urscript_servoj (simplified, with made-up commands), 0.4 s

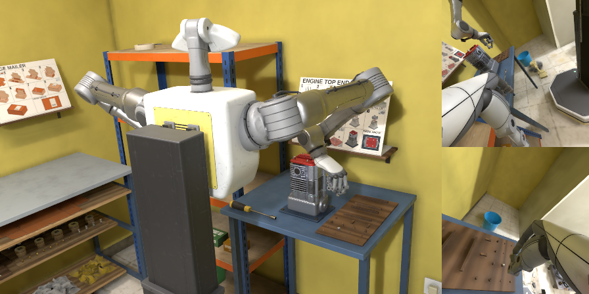R joints 89 37 -113 91 -87 90 -1, 515 -202 141, 1 -4 -100, -34 -94 4, 0, tips 18 42 123, 19 61 124, 7 48 68, -11 47 61. L joints 17 102 -67 141 80 -16 -36, 311 359 117, 0 0 -100, -30 95 0, 74, tips 9 10 133, 16 -112 134, 6 -47 81, -11 -43 72. Torso joints 875. Base. Camera -827 -788 817, 73 61 -31, 62 -78 -8
right: servoj([1.5620, 0.6490, -1.9684, 1.5806, -1.5164, 1.5691, -0.0240])
right: rq_move(255)
right: set_thumb([0.018, 0.042, 0.123])
right: set_index([0.019, 0.061, 0.124])
right: set_middle([0.007, 0.048, 0.068])
right: set_ring([-0.011, 0.047, 0.061])
left: servoj([0.2951, 1.7773, -1.1718, 2.4601, 1.4049, -0.2748, -0.6263])
left: rq_move(74)
left: set_thumb([0.009, 0.010, 0.133])
left: set_index([0.016, -0.112, 0.134])
left: set_middle([0.006, -0.047, 0.081])
left: set_ring([-0.011, -0.043, 0.072])
set_torso([0.875])
set_base([0.000, 0.000, 0.0000])

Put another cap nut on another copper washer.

right: servoj([1.6399, 0.6486, -1.9772, 1.6804, -1.6359, 1.5579, -0.1818])
right: set_thumb([0.019, 0.051, 0.119])
right: set_index([0.021, 0.052, 0.120])
right: set_middle([0.007, 0.049, 0.068])
right: set_ring([-0.011, 0.047, 0.060])
left: rq_move(73)
left: set_index([0.017, -0.113, 0.134])
set_base([0.000, 0.000, 0.0002])
